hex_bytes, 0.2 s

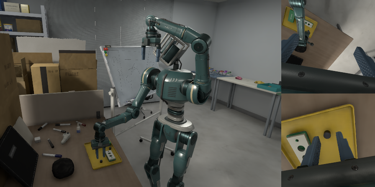R -237 746 1031, 0 100 0, -90 0 -44, 32. L 61 101 1088, 0 100 0, 66 0 -75, 110. Base. Camera 809, 1 28 96, 100 -4 0

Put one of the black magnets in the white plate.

79D7ED899800800800B60800800800800800800000800800800
